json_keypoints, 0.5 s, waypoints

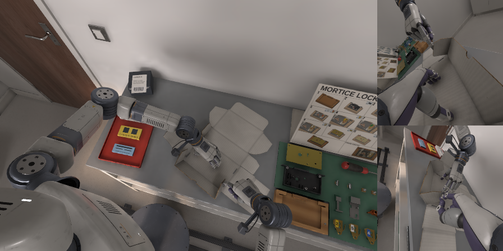R 438 -209 69, 1 0 -100, 29 96 0, 0, tips 32 78 94, 29 111 121, 5 40 64, -10 37 59, -22 37 55. L 482 -11 16, 1 -2 -100, -10 100 -2, 89, tips 15 5 124, 21 -98 125, 4 -100 125, -12 -99 121, -28 -99 105. Base. Camera 246 -159 946, 31 31 -90, 65 -76 -4
{"right": {"points": [436.9, -209.6, 189.1, 434.9, -218.9, 69.0, 440.6, -199.7, 69.1], "thumb": [32.3, 78.3, 94.5], "index": [29.4, 110.7, 120.8], "middle": [5.4, 40.3, 63.5], "ring": [-10.1, 37.3, 59.0], "little": [-22.3, 37.4, 55.0]}, "left": {"points": [481.5, -9.2, 136.1, 476.9, 43.0, 15.1, 487.4, -65.8, 17.1], "thumb": [15.4, 5.5, 124.2], "index": [20.9, -98.2, 125.2], "middle": [4.4, -99.5, 125.1], "ring": [-12.3, -99.3, 121.4], "little": [-28.0, -98.8, 105.3]}, "base": [0.0, 0.0, 0.000]}

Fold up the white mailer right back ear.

{"right": {"points": [480.0, -249.7, 186.2, 474.9, -276.7, 68.9, 487.6, -261.0, 66.5], "thumb": [32.2, 78.3, 94.4], "index": [28.5, 110.1, 121.4], "middle": [5.4, 40.4, 63.5], "ring": [-10.0, 37.7, 59.7], "little": [-22.1, 37.4, 54.9]}, "left": {"points": [481.0, -7.7, 122.2, 475.9, 38.8, 2.2, 484.6, -54.8, 2.3], "thumb": [14.4, -6.8, 126.3], "index": [21.0, -98.3, 125.2], "middle": [4.0, -91.5, 127.1], "ring": [-12.4, -99.5, 121.4]}, "base": [0.0, 0.3, 0.000]}
